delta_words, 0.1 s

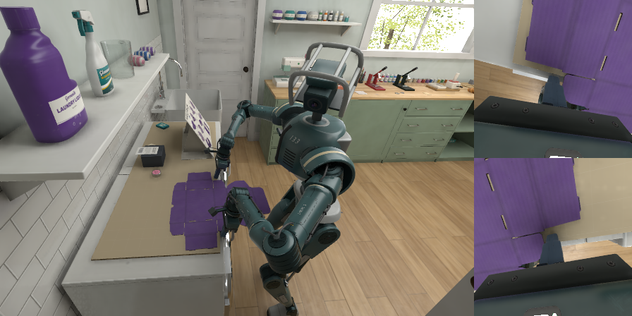R -79 795 1018, -26 96 -5, -14 1 99, 0. L -22 799 648, -26 96 -3, -15 -1 99, 0. Base. Camera 1671, 2 55 83, 100 -4 0

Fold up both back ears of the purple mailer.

R down 3 near 1 tipaway 0 L down 3 B500500500
